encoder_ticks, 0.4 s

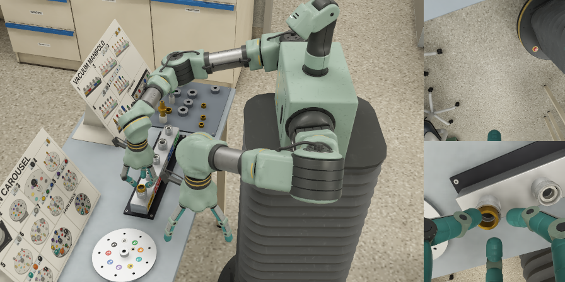R joints 77 6 -86 79 -139 110 12, 512 37 960, 0 0 -100, -90 -44 0, 30, tips 0 -23 146, 20 11 146, -20 12 146. L joints -9 126 11 130 -84 80 -72, 326 360 1162, 0 0 -100, 0 -100 0, 142, tips 0 82 147, 71 -41 147, -71 -41 147. Torso joints 456. Base. Camera 298 1178 2190, 0 -73 -68, -100 -1 1
2927,2113,1073,2951,470,3300,2181,30,0,-23,146,20,11,146,-20,12,146,1943,3482,2169,3526,1087,2956,1230,142,0,82,147,71,-41,147,-71,-41,147,456,0,0,2048

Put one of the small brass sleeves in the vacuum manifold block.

2923,2300,1088,3202,462,3340,2251,30,0,-24,147,20,12,147,-20,11,147,1943,3482,2169,3526,1087,2956,1230,142,0,82,147,71,-41,147,-71,-41,147,456,0,0,2048
